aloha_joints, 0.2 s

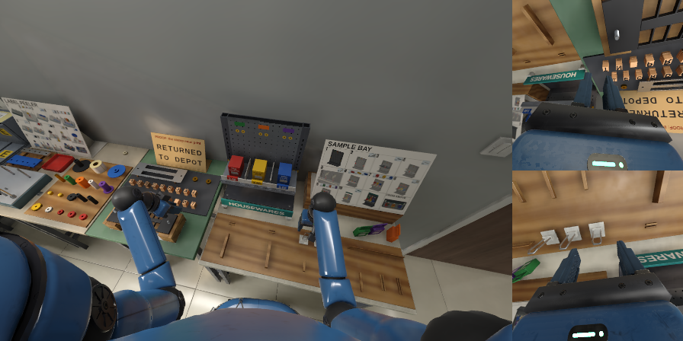R joints -4 1 103 0 -104 10, 444 -189 130, 1 0 -100, 10 100 0, 68. L joints 34 2 115 24 -105 -57, 451 359 217, 35 -23 -91, 53 85 -1, 24. Torso joints 793. Base. Camera 105 6 925, 62 5 -78, 8 -100 0
[0.588, 0.040, 2.000, 0.412, -1.836, -0.994, 0.25, -0.073, 0.025, 1.805, -0.002, -1.818, 0.170, 0.72, 0.793, 0.000, 0.000, 0.000]

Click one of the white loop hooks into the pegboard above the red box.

[0.588, 0.039, 2.002, 0.412, -1.836, -0.994, 0.25, -0.068, 0.012, 1.813, -0.003, -1.818, 0.165, 0.72, 0.793, 0.000, 0.000, 0.000]
